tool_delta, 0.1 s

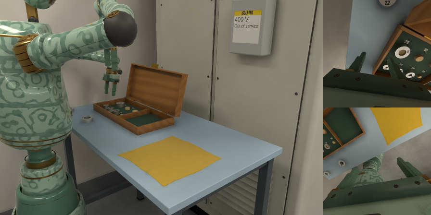R -195 149 1008, 0 100 0, 38 0 -92, 110. L -328 410 1594, -12 98 -13, 73 0 -68, 63. Base. Camera 489, 0 30 95, 100 1 0

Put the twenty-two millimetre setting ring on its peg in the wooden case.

R500500500 L513491498496498480504 B500500500
